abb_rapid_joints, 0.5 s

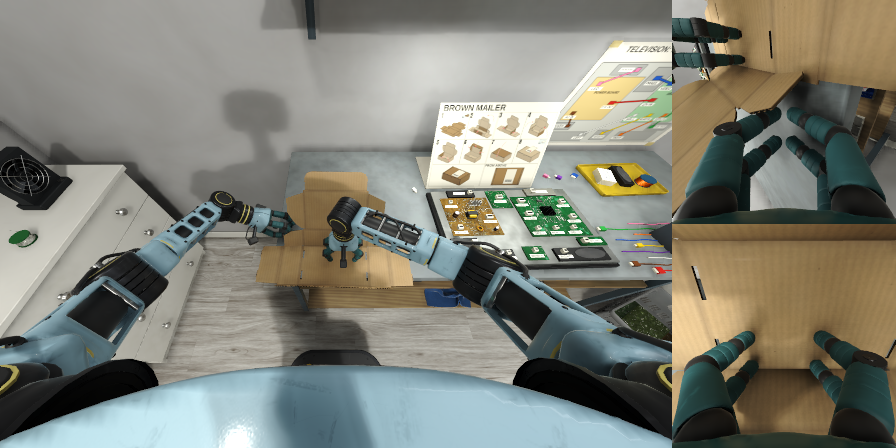R joints 44 14 -72 80 44 -85 -28, 445 -23 18, 4 0 -100, 2 100 0, 60, tips 19 -38 131, 19 39 131, -19 38 131, -19 -38 131. L joints 41 31 -54 48 112 -66 -105, 532 156 28, 5 -79 -62, 5 62 -78, 5, tips 18 10 131, 19 -11 132, -19 -10 131, -19 10 131. Torso joints 760. Base. Head 0 56. Camera 124 -1 668, 56 0 -83, 0 -100 0
T_ROB_R: MoveAbsJ [44.2,13.6,-71.8,79.6,43.6,-84.9,-28.4], vmax, fine, tool0;
T_ROB_R: g_MoveTo 60.4;
T_ROB_R: Set_thumb [18.7,-37.7,131.0];
T_ROB_R: Set_index [18.6,38.8,130.9];
T_ROB_R: Set_middle [-18.6,37.8,131.0];
T_ROB_R: Set_ring [-18.6,-37.9,131.2];
T_ROB_L: MoveAbsJ [41.1,31.0,-53.8,48.1,111.9,-65.7,-104.8], vmax, fine, tool0;
T_ROB_L: g_MoveTo 4.6;
T_ROB_L: Set_thumb [18.3,10.3,131.3];
T_ROB_L: Set_index [18.6,-10.5,131.5];
T_ROB_L: Set_middle [-18.6,-9.9,131.1];
T_ROB_L: Set_ring [-18.6,9.8,131.0];
Set_torso [760.2];
Set_base [0.0,0.0,0.0];
Set_head [-0.1,56.1];

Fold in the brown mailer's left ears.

T_ROB_R: MoveAbsJ [43.6,13.7,-72.1,79.2,43.0,-83.4,-28.4], vmax, fine, tool0;
T_ROB_R: g_MoveTo 64.2;
T_ROB_R: Set_thumb [17.9,-37.9,131.1];
T_ROB_R: Set_index [18.6,43.5,131.1];
T_ROB_R: Set_middle [-18.6,37.7,131.1];
T_ROB_R: Set_ring [-18.6,-38.0,130.7];
T_ROB_L: MoveAbsJ [28.4,47.8,-55.0,80.0,112.3,-54.0,-94.7], vmax, fine, tool0;
T_ROB_L: g_MoveTo 3.8;
T_ROB_L: Set_thumb [18.3,10.5,131.4];
T_ROB_L: Set_index [18.6,-9.5,130.5];
T_ROB_L: Set_middle [-18.6,-10.2,131.2];
T_ROB_L: Set_ring [-18.6,10.1,131.1];
Set_base [0.0,-0.2,0.0];
Set_head [-0.3,56.1];
